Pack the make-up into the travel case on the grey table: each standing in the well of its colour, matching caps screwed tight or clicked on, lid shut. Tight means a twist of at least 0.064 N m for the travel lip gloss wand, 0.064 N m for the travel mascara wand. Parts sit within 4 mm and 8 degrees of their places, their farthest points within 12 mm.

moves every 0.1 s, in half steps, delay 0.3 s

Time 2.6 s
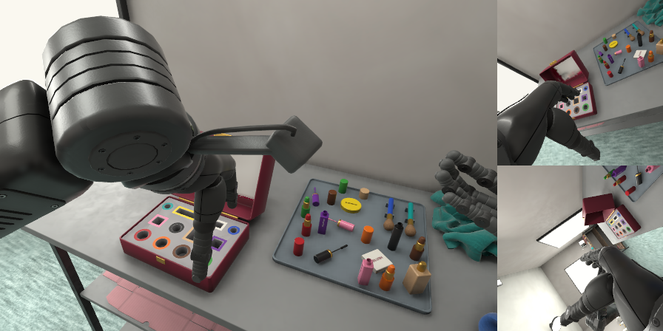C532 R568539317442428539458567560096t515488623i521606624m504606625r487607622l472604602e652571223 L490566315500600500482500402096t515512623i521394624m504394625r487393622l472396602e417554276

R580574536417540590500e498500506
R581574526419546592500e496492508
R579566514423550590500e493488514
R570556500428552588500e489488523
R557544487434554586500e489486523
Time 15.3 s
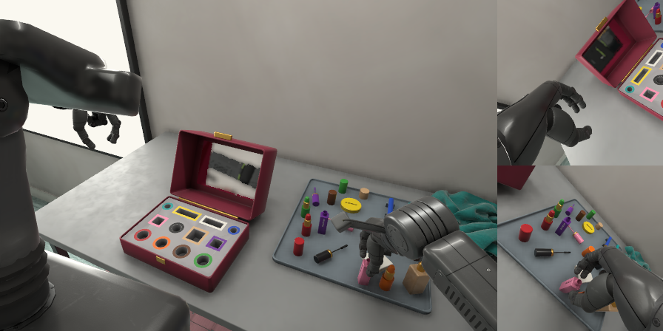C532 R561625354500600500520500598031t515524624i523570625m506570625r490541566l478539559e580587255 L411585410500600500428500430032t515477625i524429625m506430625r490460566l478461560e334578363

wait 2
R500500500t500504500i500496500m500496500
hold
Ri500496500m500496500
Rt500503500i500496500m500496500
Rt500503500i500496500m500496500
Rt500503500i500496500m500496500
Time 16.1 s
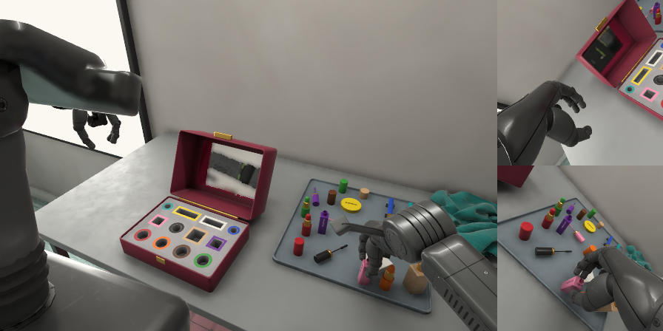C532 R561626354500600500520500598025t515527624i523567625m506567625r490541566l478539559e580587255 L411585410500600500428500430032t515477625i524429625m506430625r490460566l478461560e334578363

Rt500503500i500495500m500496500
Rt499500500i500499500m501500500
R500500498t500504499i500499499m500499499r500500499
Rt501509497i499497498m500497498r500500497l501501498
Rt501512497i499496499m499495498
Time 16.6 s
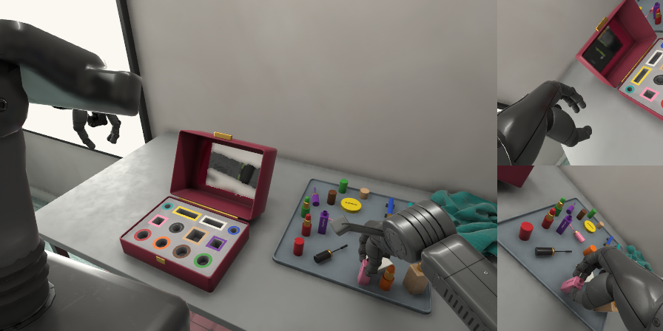C532 R561626354500600500520500598018t515529624i524562626m506562625r490541566l478539559e580587255 L411585410500600500428500430032t515477625i524429625m506430625r490460566l478461560e334578363

Rt501510497r500500497l501501497
R498494498i499495499r500500497
R498480498m500495498l500500498
R494464500500498500500i500494498r500500497l500500498
R470454508500490500500l500500498
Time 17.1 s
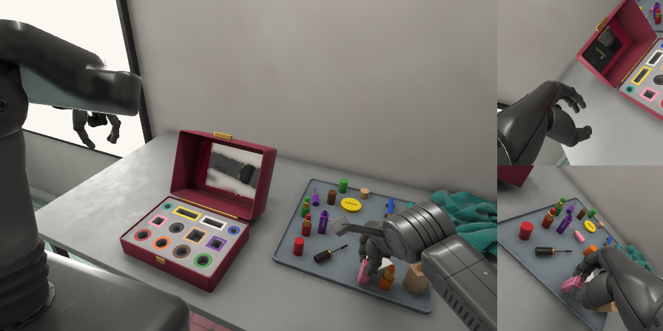C532 R561626354500600500520500598016t515531624i523562625m506562625r490541563l479540557e580587255 L411585410500600500428501430032t515477625i524429625m506430625r490460566l478461560e334578363

R445454517500482500500r500500497l500501498
R417456524500474500500
R403458529500470500500r500501497l500501498 L500498498
R395458529500468500500
R393458530502466500500
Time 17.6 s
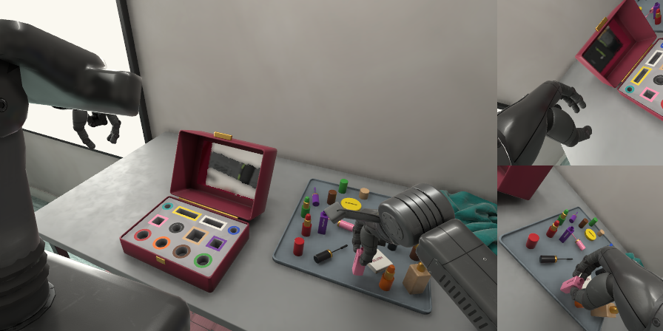C532 R555618355500600500513500599016t515531624i524561625m506562625r491540559l479540554e581589260 L411585410500600500428501430032t515477625i524429625m506430625r490460566l478461560e334578363

R393460530500466500500r499501499l500501499
R391462532500466500500e478498611
R391468532500466500500
R390474532500464502500
R388480532500464502500
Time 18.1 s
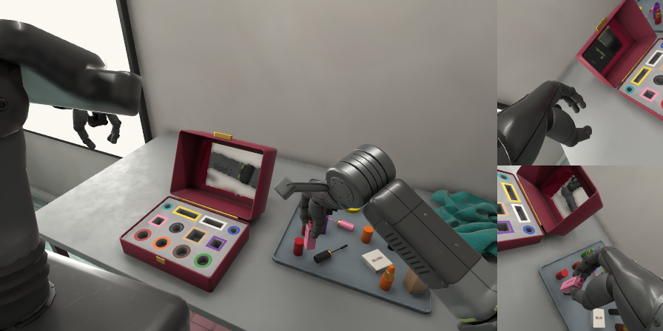C532 R529608363500600500485500599016t515531624i524561625m506562625r490542556l478542551e580594286 L411585410500600500428500430032t515477625i524429625m506430625r490460566l478461560e334578363

R390486532502464500500
R390494532502464500500
R390500532500466502500
R390506532500466502500
R390510532502464500500
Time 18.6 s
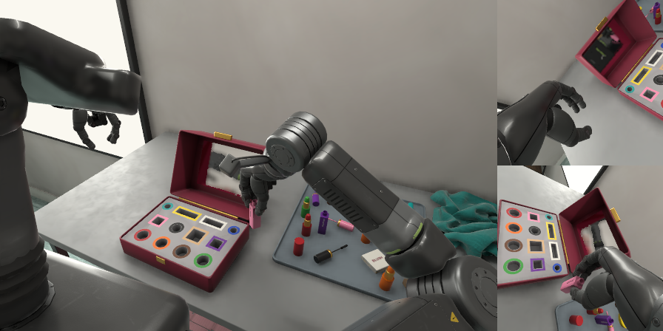C532 R500602372501600500454500589016t515531624i524561625m506562625r490542556l478542551e569593314 L411585410500600500429500430032t515477625i524429625m506430625r490460566l478461560e334578363

R391516530502464500500e427502566
R391520530502466502500e425504560
R395522529500466502500
R399520527500468502500
R413518525502472502500
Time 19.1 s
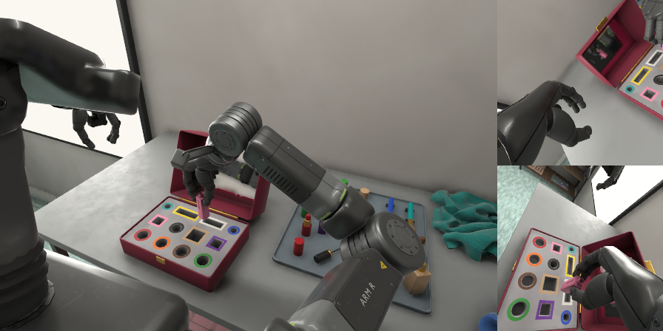C532 R471605381501600500428501570016t515531624i524561625m506562625r490542556l478542551e550593334 L411585410500600500429501430032t515477625i524429625m506430625r490460566l478461560e334578363

R429516520502478502500
R456518510502486500500
R478520503502492500500
R494514500
R500502498500500502500
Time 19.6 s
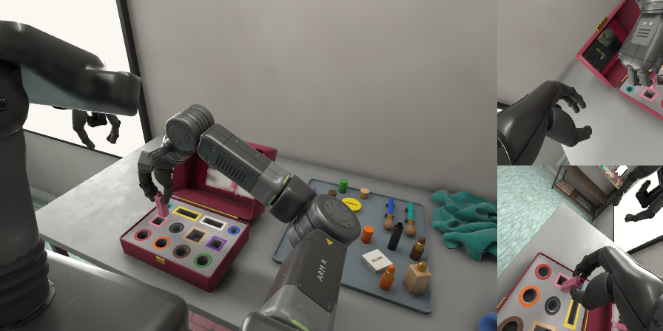C532 R447610388500600500412500548016t515531624i524561625m506562625r490542556l478542551e531595346 L411585410501600500429501430032t515477625i524429625m506430625r490460566l478461560e334578363

R502496498
hold
R502498498
hold
hold
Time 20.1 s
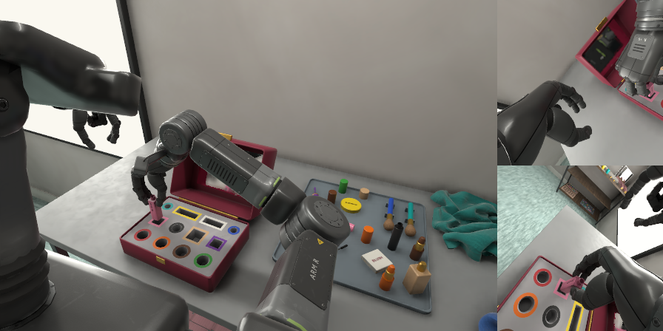C532 R443613389500600500411500545016t515531624i524561625m506562625r490542556l478542551e529596347 L411585410501600500428501430032t515477625i524429625m506430625r490460566l478461560e334578363

R504498498
hold
R504498498t502510498r500501500
hold
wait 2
R500504496
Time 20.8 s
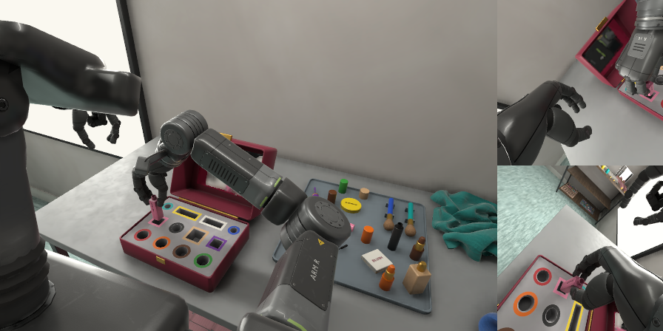C532 R444614389500600500411500545016t516531624i524561625m506562625r490542556l478542551e529597346 L411585410501600500428501430032t515477625i524429625m506430625r490460566l478461560e334578363

R500512496500500502500
R502516498
R502516500
R502516498
R500522496
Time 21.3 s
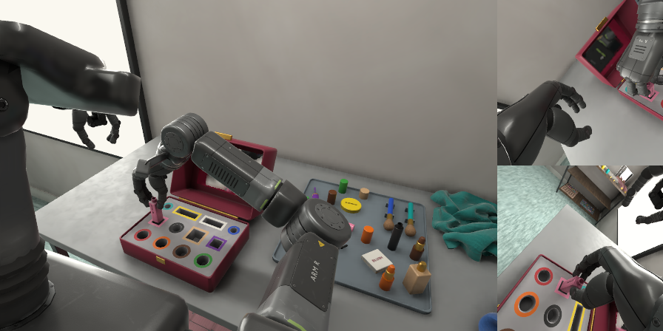C532 R444615389499600500411499545016t516531624i524561625m506561625r490543556l478542551e529598346 L411585410501600500428501430032t515477625i524429625m506430625r490460566l478461560e334578363

R500524498
R502524498
hold
R502504498
hold
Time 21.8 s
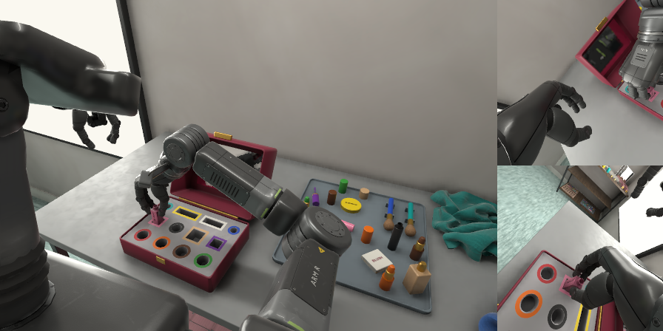C532 R444621389499600500411499545016t516531624i524561625m506561625r490543556l478542551e530601345 L411585410501600500428501430032t515477625i524429625m506430625r490460566l478461560e334578363

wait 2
Rt500505498i499497499m500498499
R500500498t499500500i500499500m500499500
Rt500499500i500501500m500501500
R502496496t500499500i500502500m500502500
R502480496t500498500i500503500m500503500
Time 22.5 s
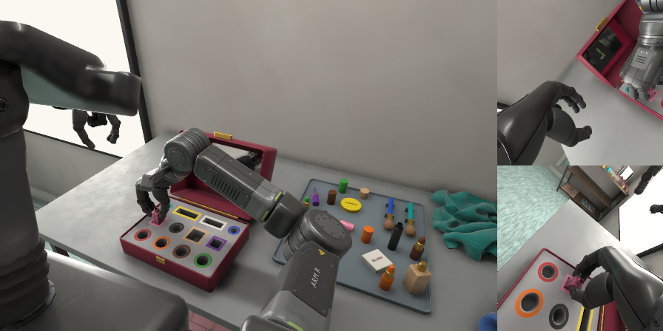C532 R444623389499600500411499545016t516530624i524561625m506562625r490543556l478542551e530603345 L411585410501600500428501430032t515477625i524429625m506430625r490460566l478461560e334578363

R504460498t500497500i500503500m500503500
R514440495502500502500i500504500m500504500r500499502l500499501
R530432490502502504500t500498500i500504500l500498503
R557430485503504510500r500498506l501498506e547476482
R583432480503504514500m500501500r500499504l501499503e568486466
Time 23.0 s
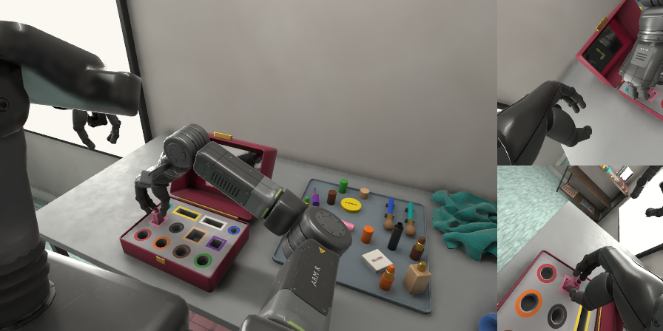C532 R444619389499600500411499545022t516527624i524565625m506565625r490543556l478542551e530601345 L411585410501600500428501430032t515477625i524429625m506430625r490460566l478461560e334578363

R597434477503506516500l500500502
R599438475503506516500r500500502l500500502
R599442479503506514500
R601446481503506514500r500500502
R605458485503506510500r500500502l500500502
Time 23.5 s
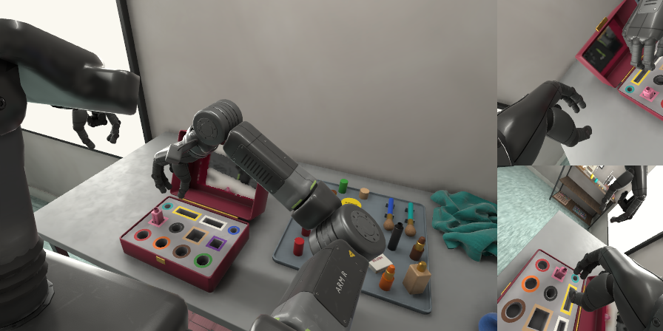C532 R460602386490599503413490548028t515526624i524569625m506568625r490541562l478540556e543596339 L411585410501600500428501430032t515477625i524429625m506430625r490460566l478461560e334578363

R612472490502506506500r500500502
R614492498502506502500r500500502
R614508504502508500500l501499501
R609524510502508496500
R607532514502508492500
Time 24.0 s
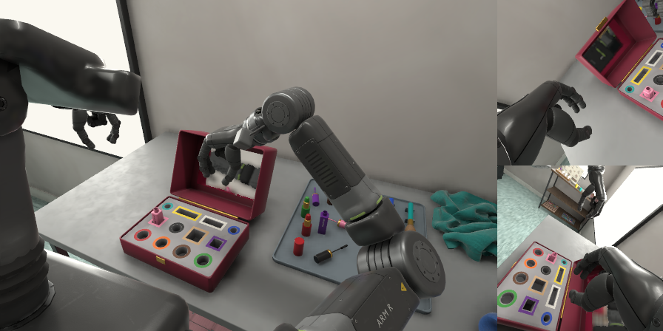C532 R486590382480598507418479553028t515526624i524569625m506568625r490541565l478540559e559597325 L411585410501600500428501430032t515477625i524429625m506430625r490460566l478461560e334578363

R605536517501506490500e526504461
R605538523501506490500e520500469
R598538535499502488500
R589538547495496486500
R570538568491488484500
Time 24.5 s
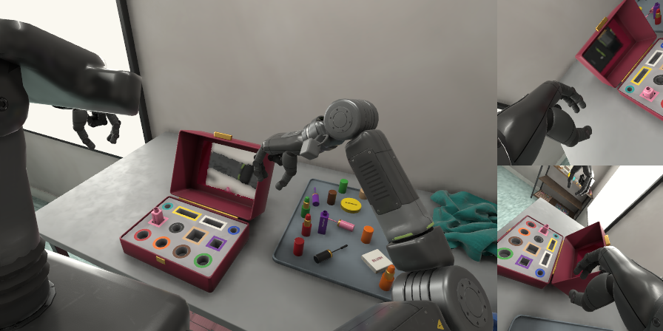C532 R515597386484598510420481558028t515526624i524569625m506568625r490541566l479539560e568600313 L411585410501600500429501430032t515477625i524429625m506430625r490460566l478461560e334578363

R546536580487482483500
R526538567489482485500
R512544543493486490500
R505540520498494494500
R502530506
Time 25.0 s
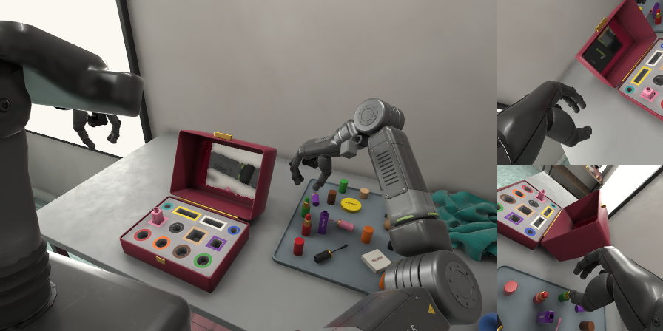C532 R536607400495600504415494553028t515526624i524569625m506568625r490541566l479539560e564596321 L411585410500600500429501430032t515477625i524429625m506430625r490460566l478461560e334578363

R502516498
R500506498
R500498498500500500500 L500498498
hold
hold
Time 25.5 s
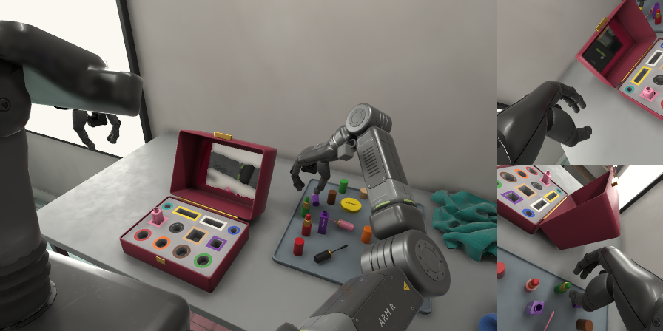C532 R538616406500600500412500548028t515526624i524569625m506568625r490541566l479539560e559596326 L411585410501600500428501430032t515477625i524429625m506430625r490460566l478461560e334578363

R500512496
R500528494
R500540494
R500542496
R500536498
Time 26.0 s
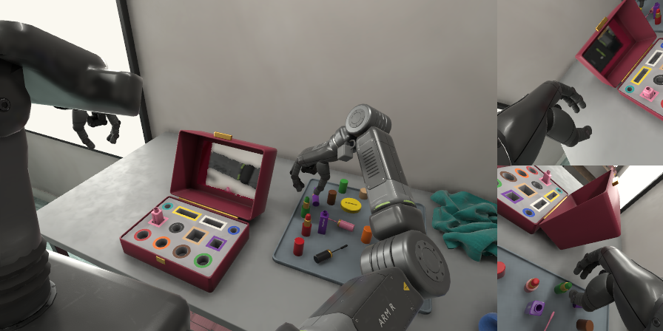C532 R538617406500600500412500548028t515526624i524569625m506568625r490541566l479539560e559597326 L411585410501600500428501430032t515477625i524429625m506430625r490460566l478461560e334578363

R500526498
R500514498
hold
hold
hold
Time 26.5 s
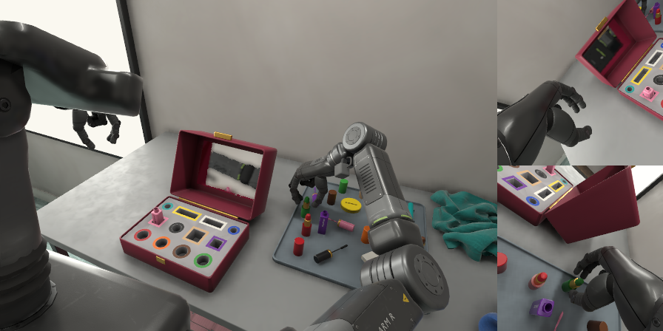C532 R538627406500600500412500548028t515526624i524569625m506568625r490541566l479539560e559602324 L411585410501600500429501430032t515477625i524429625m506430625r490460566l478461560e334578363

hold
Rt500502500i500498500m500498500
R500500498t500504500i500495500m500496500
Rt500504500
Rt499504500i500495500m500496500
Rt499504500i500495500m500496500
Ri500495500m500496500
Rt500504500i500495500m500496500
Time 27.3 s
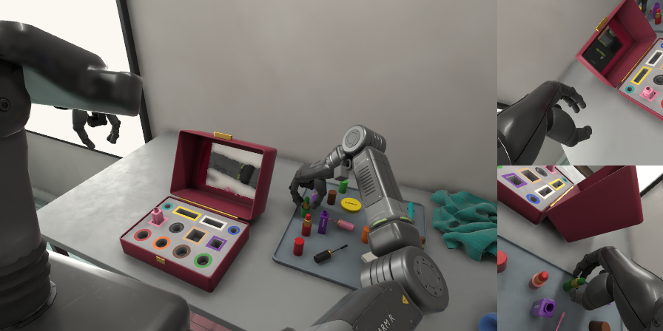C532 R538628406500600500412500548021t516529624i524565625m506565625r490541566l479539560e559603324 L411585410501600500428501430032t515477625i524429625m506430625r490460566l478461560e334578363

Rt500504500i500495500m500496500
Rt500499500m500496500
Rt500501500i499498500m500499500
Rt501507498i499497499m500499499r500500499l500500499
R502490498t502513496i499496498m500498498r500500497l500500497
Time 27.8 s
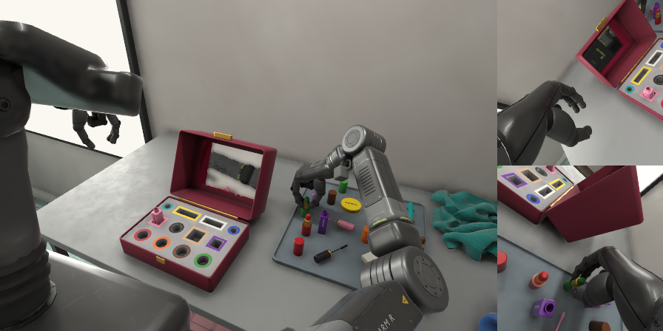C532 R538628406500600500412500548011t515533625i524558626m506559625r490541566l479539560e559603324 L411585410501600500428501430032t515477625i524429625m506430625r490460566l478461560e334578363

R500472498t502513496i499495498m500496498l501500497
R489458487r500500497e508480498
R470452467i498493498m500495498r500500497l501501497
R453454448
R438456433r500500497l500500498
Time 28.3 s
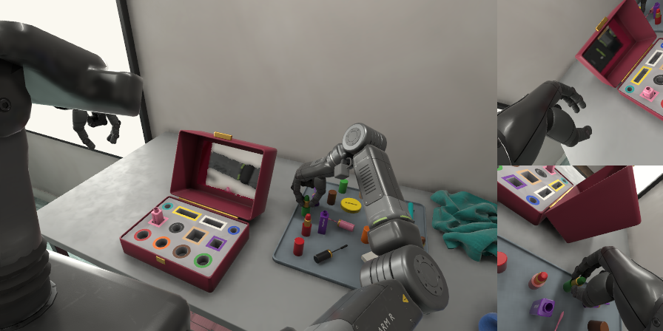C532 R538626406500600500412500548009t515535624i524558626m506559625r490541563l479539557e559602324 L411585410501600500428500430032t515477625i524429625m506430625r490460566l478461560e334578363

R430458426500498502500t501511497r500500497l500500498
R426456422
R426456422
R424456420m499495498r500501498l500501498
R422460420498498500500e508488492
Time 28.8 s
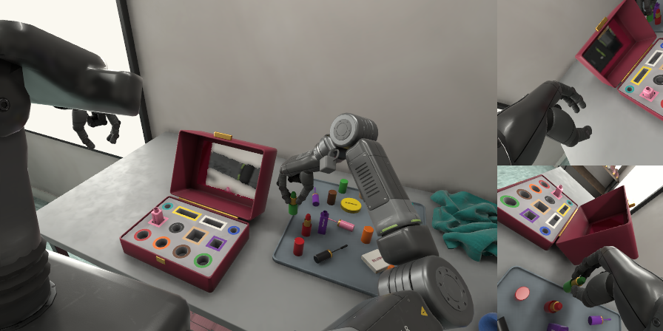C532 R525615393500600501412500548009t515534624i524558626m507559625r490540559l479540554e565601318 L411585410501600500428501430032t515477625i524429625m506430625r490460566l478461560e334578363

R422464422e504484500
R416470426r499501499l500501499e498488508
R412482430500498502500
R411500441
R412526455500498500500
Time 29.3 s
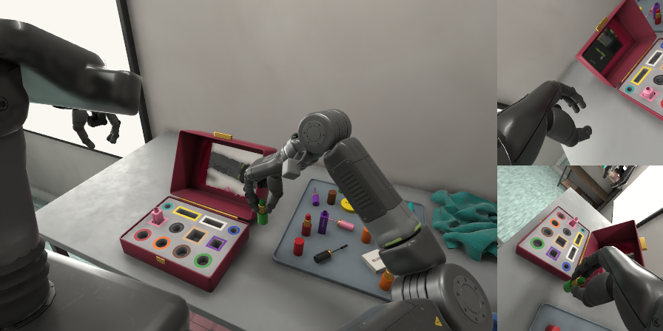C532 R505605372500600500412500547009t515534624i524558626m506558625r490541557l478541551e568599314 L411585410501600500428501430032t515477625i524429625m506430625r490460566l478461560e334578363

R418540470500496502500
R435544483
R456540492
R476534495
R490522497
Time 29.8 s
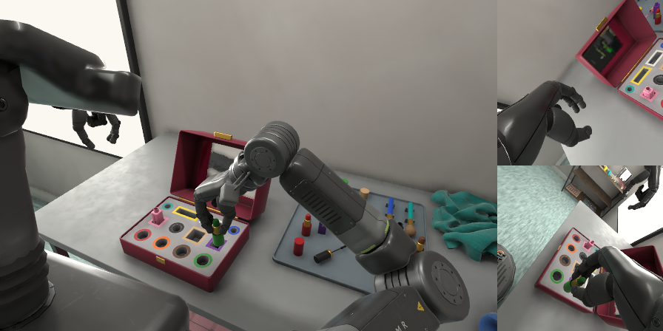C532 R482607359500600501411500545009t515534624i524558626m506558625r490542556l478542551e563601320 L411585410501600500428501430032t515477625i524429625m506430625r490460566l478461560e334578363

R498510496500500500500
hold
R502498498
hold
hold
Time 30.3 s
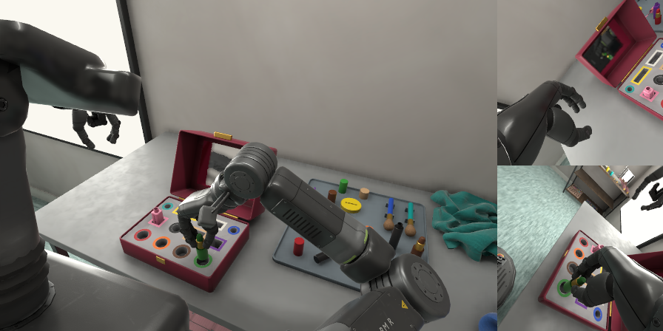C532 R475615358499600501410499545009t515534624i524558626m506558625r490542556l478542551e560606322 L411585410501600500428501430032t515477625i524429625m506430625r490460566l478461560e334578363

R504502498500500504500
R504508498498500506500
R504512498
R502514498
R500514498
R500514496
R502518496
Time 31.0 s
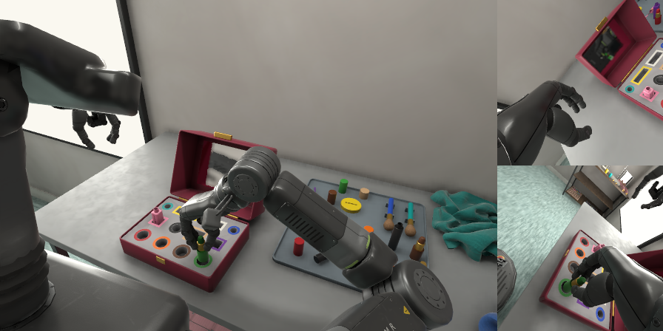C532 R476617358497600499410497544009t515534624i524558626m506558625r490542556l478542551e561608320 L411585410501600500428501430032t515477625i524429625m506430625r490460566l478461560e334578363

R502520498
R502512498
hold
hold
R500500498t500508498i499495498m500497499r500501500
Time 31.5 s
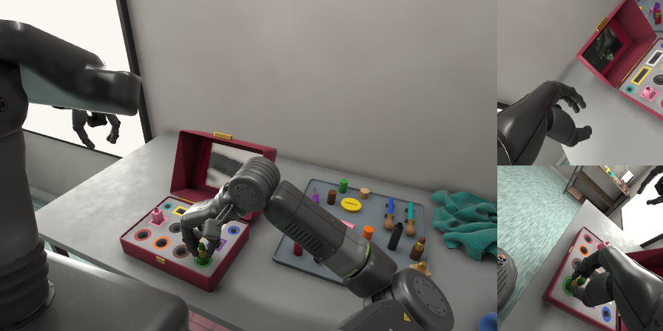C532 R476622358497600500410498544009t515534624i524558626m506558625r490542556l478542551e561610318 L411585410501600500429501430032t515477625i524429625m506430625r490460566l478461560e334578363

Rt500503499i500498499m500499499
Rt500499500i500501500m500501500r500499500
R502496498i500502500m500501500r500499500
R502480498t501498500i500502500m500502500
R502460498t500498500i500503500m500503500
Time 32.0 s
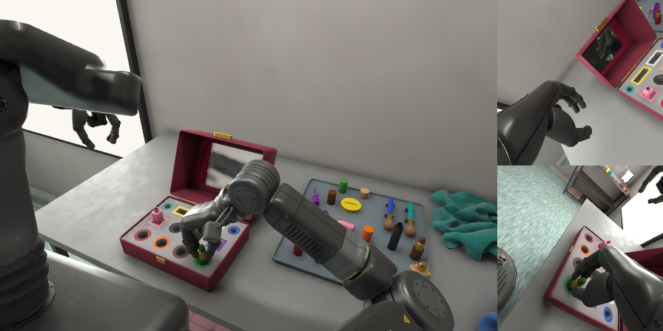C532 R476623358497600500410497544009t514534624i524558626m506559625r490542556l478542551e561611318 L411585410501600500428501430032t515477625i524429625m506430625r490460566l478461560e334578363

R508438498t500495500i500507500m500506500r500500501l500499501
R520430497t500494500i500508500m500507500r500498503
R556446493500504500500r500499506l500499504
R592474489500508500500r500499504
R612496488500508500500r500500503l501499506
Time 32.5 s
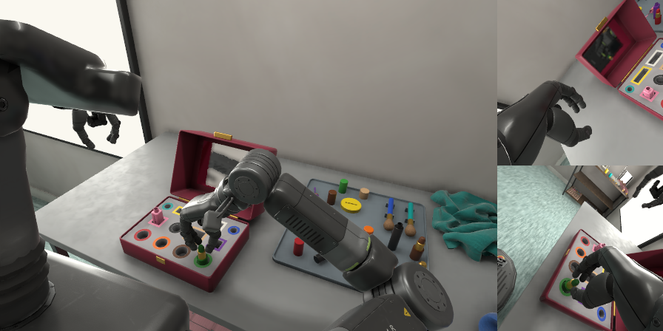C532 R476616358497600499410497545017t514530624i524562626m506563625r490541556l478541551e561607320 L411585410501600500428501430032t515477625i524429625m506430625r490460566l478461560e334578363

R616506488500508498500r500500502l501499504
R618510490500508498500r500500502l501499504
R614510490500508498500r500500502
R616510490500508498500r500500502
R616510488500510498500r500500502
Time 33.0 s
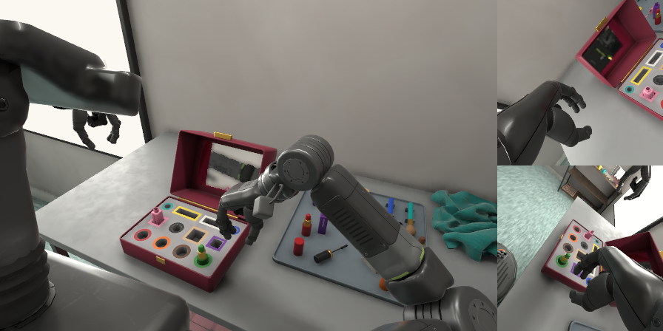C532 R498609356497600500413498550027t514526624i524568626m506568625r490540562l478539557e572604305 L411585410501600500428501430032t515477625i524429625m506430625r490460566l478461560e334578363

R614510488500510498500t501500500e520480419
R616510488500508498500
R616508490500508498500
R616508490500508498500
R612508490500508498500
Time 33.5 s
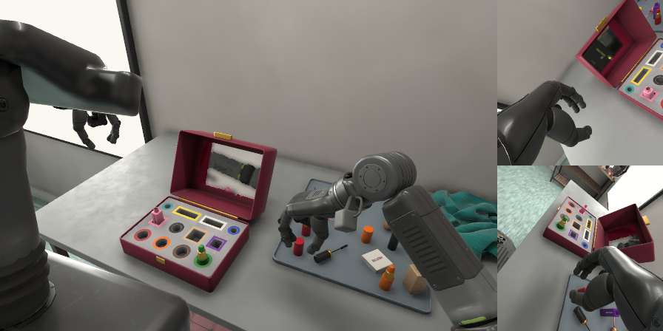C532 R528612354498600500417498556028t515526624i524568626m506568625r490540565l479539560e579601281 L411585410501600500428501430032t515477625i524429625m506430625r490460566l478461560e334578363

R606510489500508498500
R592508491500508498500
R576504492500506498500
R554502493500504498500
R536502496500504498500
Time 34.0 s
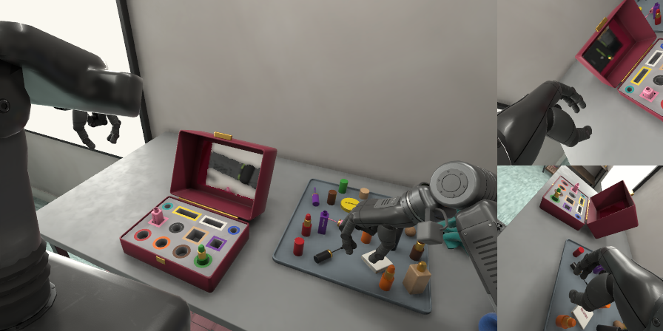C532 R558615352499600500422499562028t515526624i524568626m506568625r490540566l479539560e581597269 L411585410501600500428501430032t515477625i524429625m506430625r490460566l478461560e334578363

R518500497
R506498498
hold
hold
hold
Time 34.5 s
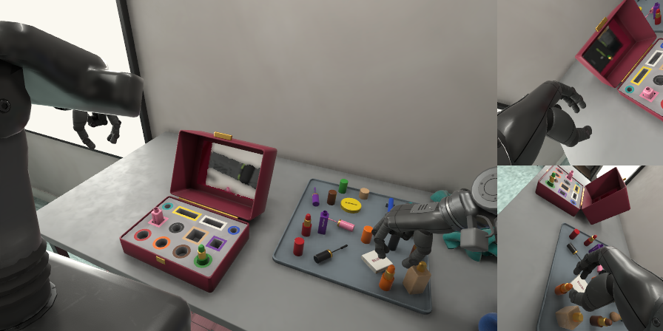C532 R571617351499600500424499565028t515526624i524568626m506568625r490540566l479539560e581597267 L411585410500600500428500430032t515477625i524429625m506430625r490460566l478461560e334578363

hold
hold
R496498500
R494498500
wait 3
R500512498
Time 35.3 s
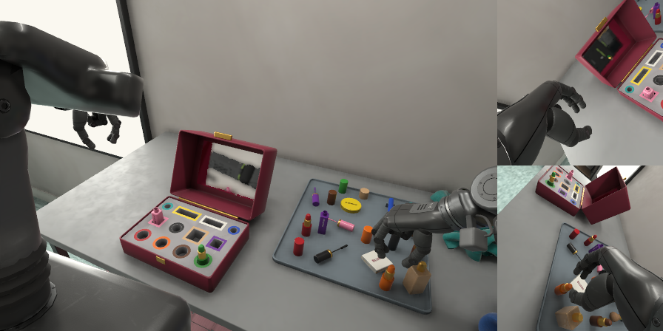C532 R571617351500600500424500565028t515526624i524568626m506568625r490540566l479539560e581597267 L411585410500600500428500430032t515477625i524429625m506430625r490460566l478461560e334578363

R500526498
R500538496
R500542498
R500536498
R500526498
R498514498
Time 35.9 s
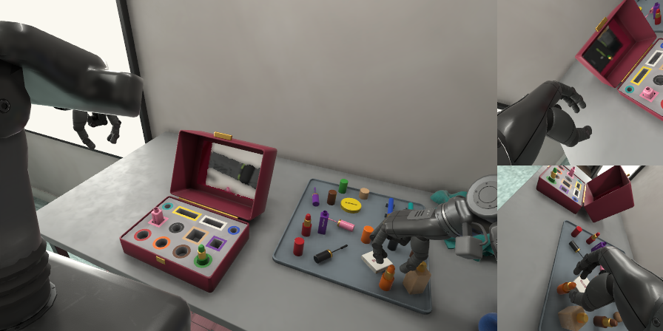C532 R571622351500600500424500565028t515526624i524568626m506568625r490540566l479539560e581597265 L411585410500600500428500430032t515477625i524429625m506430625r490460566l478461560e334578363

R498504498
hold
hold
hold
R500500500t500503500i500496499m500498500
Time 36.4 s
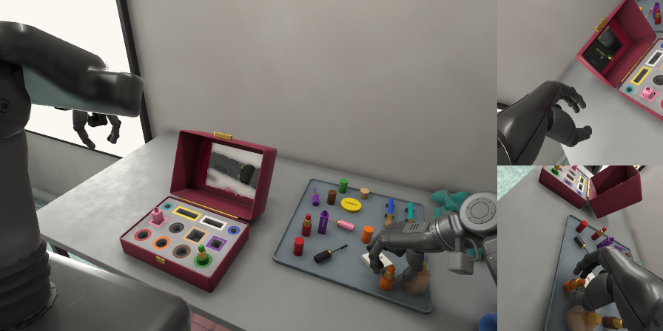C532 R571628351500600500424500565028t515526624i524568626m506568625r490540566l479539560e580598264 L411585410500600500428500430032t515477625i524429625m506430625r490460566l478461560e334578363

Rt500505500i500493499m500496500
Ri500494500m500496500
Rt500504500i500496500m500496500
Rt500504500i500496500m500496500
Rt500504500i500495500m500496500
Rt500504500i500495500m500496500
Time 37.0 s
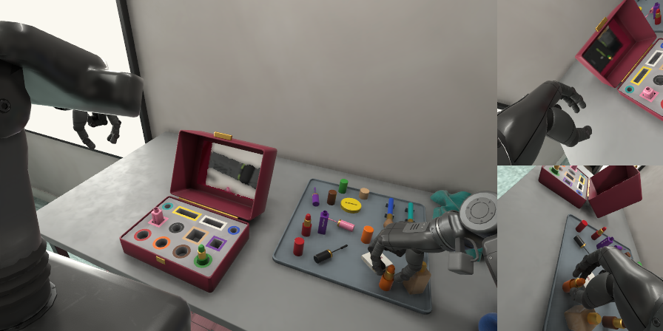C532 R571628351500600500424500565018t515530624i524562625m506564625r490540566l479539560e580598264 L411585410500600500428500430032t515477625i524429625m506430625r490460566l478461560e334578363

Rt500499500i499500500m500496500
Rt500499500m500496501
Rm500498500
Rt500507498i500496499m500500499
R498490498t500509498i500495499r500501498l500500498
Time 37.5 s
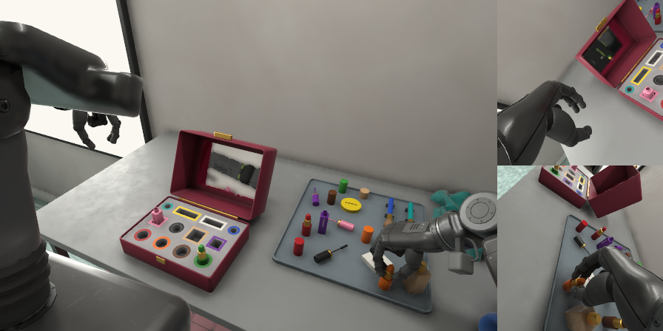C532 R571628351500600500424500565012t515532625i524559626m506558625r490540566l479539560e580598264 L411585410500600500428500430032t515477625i524429625m506430625r490460566l478461560e334578363

R498472498t500508498m500499499r500500497e502490506
R482458501500502500500m500497499r500500497l501500497
R456454504500506500500t502507498i499495498m500496498r500500497
R426454510500508500500t502508498i499494498m500496498r500500497l501501497
R407456515500512500500r500500497
